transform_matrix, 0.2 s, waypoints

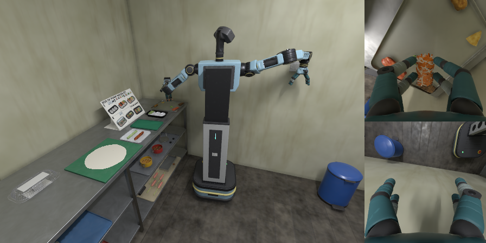R 215 -671 1134, 0 0 -100, 0 100 0, 112, tips 19 -66 131, 19 66 131, -19 66 131, -19 -66 131. L 376 553 898, 8 4 -100, 88 47 9, 32, tips 19 23 131, 19 -25 131, -19 -24 131, -19 24 131. Base. Camera -1449 -35 1576, 87 21 -45, 21 -98 -5
right matrix: -1.000 0.000 -0.002 0.215 0.000 1.000 0.002 -0.671 0.002 0.002 -1.000 1.134; gripper: 0.112; thumb: 0.019 -0.066 0.131; index: 0.019 0.066 0.131; middle: -0.019 0.066 0.131; ring: -0.019 -0.066 0.131
left matrix: -0.470 0.879 0.084 0.376 0.883 0.468 0.043 0.553 -0.002 0.094 -0.996 0.898; gripper: 0.032; thumb: 0.019 0.023 0.131; index: 0.019 -0.025 0.131; middle: -0.019 -0.024 0.131; ring: -0.019 0.024 0.131
base: 0.000 0.000 0.000

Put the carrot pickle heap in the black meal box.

right matrix: -1.000 0.000 -0.001 0.215 0.000 1.000 0.001 -0.671 0.001 0.001 -1.000 1.133
left matrix: -0.636 0.765 0.098 0.321 0.771 0.632 0.078 0.574 -0.003 0.125 -0.992 0.899; gripper: 0.017; thumb: 0.019 0.015 0.129; index: 0.019 -0.012 0.127; middle: -0.019 -0.011 0.127; ring: -0.019 0.012 0.127
